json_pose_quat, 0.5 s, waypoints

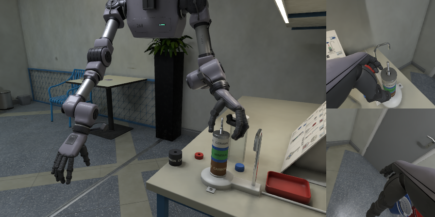R 618 -82 786, 0 0 -100, 100 0 0, 96, tips 15 -12 123, 26 105 124, 5 106 125, -16 106 122, -40 102 103. L 527 416 976, 42 -17 -89, -38 -93 0, 63, tips 15 -8 124, 24 -86 125, 5 -86 125, -11 -40 66, -27 -38 60. Base. Camera 1162 443 1226, -91 -32 -28, -33 94 0
{"right": {"position": [0.618, -0.082, 0.786], "rotation": [0.000, 0.707, 0.707, 0.000], "gripper": 0.096, "thumb": [0.015, -0.012, 0.123], "index": [0.026, 0.105, 0.124], "middle": [0.005, 0.106, 0.125], "ring": [-0.016, 0.106, 0.122], "little": [-0.040, 0.102, 0.103]}, "left": {"position": [0.527, 0.416, 0.976], "rotation": [0.047, 0.955, -0.187, 0.227], "gripper": 0.063, "thumb": [0.015, -0.008, 0.124], "index": [0.024, -0.086, 0.125], "middle": [0.005, -0.086, 0.125], "ring": [-0.011, -0.040, 0.066], "little": [-0.027, -0.038, 0.060]}, "base": [0.000, 0.000, 0.000]}

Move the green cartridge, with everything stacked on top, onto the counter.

{"left": {"position": [0.549, 0.412, 0.926], "rotation": [0.042, 0.956, -0.167, 0.238], "thumb": [0.015, -0.008, 0.125], "index": [0.024, -0.085, 0.125], "middle": [0.005, -0.085, 0.126], "ring": [-0.011, -0.040, 0.065]}}
